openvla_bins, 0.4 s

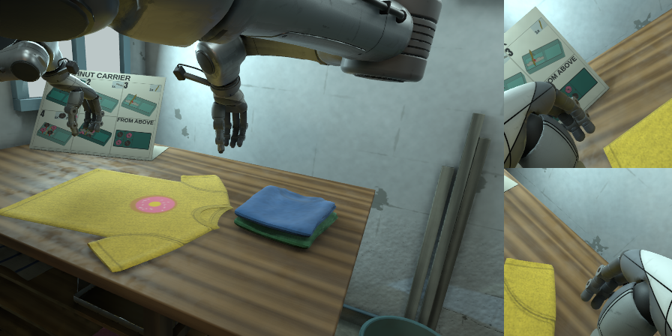R -66 -59 815, -8 95 30, 27 -27 93, 49, tips 13 19 134, 25 84 135, 6 84 135, -11 84 131. L -441 -104 889, -8 95 30, -27 27 -93, 49, tips 13 -19 134, 25 -85 135, 6 -84 135, -11 -84 131. Camera 344, 8 -95 -30

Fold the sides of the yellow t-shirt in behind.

120 178 146 128 118 126 94 129 131 128 128 124 128 128 127 128 128 128 128 126 171 141 130 119 125 94 129 125 128 128 132 128 128 129 128 128 128 128
